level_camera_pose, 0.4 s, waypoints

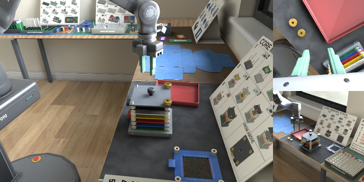R 29 365 784, 0 100 0, 77 0 -63, 35. Base. Camera 1241, -2 50 86, 100 4 0
R507591446500600500577500437035 B500500500

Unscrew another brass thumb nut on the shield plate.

R522581421500600500539500408035
